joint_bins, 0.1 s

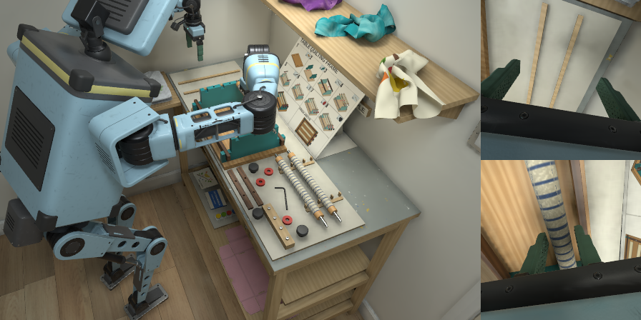R joints 122 28 -91 79 -88 90 -20, 597 -167 122, 0 0 -100, 94 -34 0, 38. L joints 128 30 -94 71 -83 93 -157, 624 216 171, 0 0 -100, 29 96 0, 110. Torso joints 369. Base. Camera -256 -940 992, 50 49 -71, 72 -69 3

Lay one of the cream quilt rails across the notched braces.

128 128 128 128 128 128 128 88 128 128 128 128 128 128 128 254 128 128 128 128
